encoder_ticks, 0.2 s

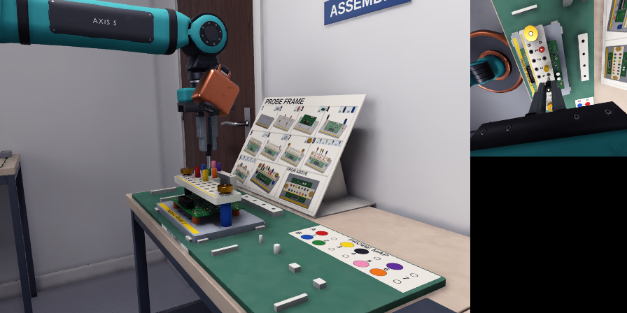R joints 4 -12 105 0 86 89, 532 -37 168, 0 0 -100, 100 -7 0, 11. Camera 178 -729 265, 51 84 -16, 85 -52 -3
2099,1911,3248,2048,3031,3063,11

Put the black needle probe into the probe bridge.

2104,1910,3263,2046,3017,3059,0
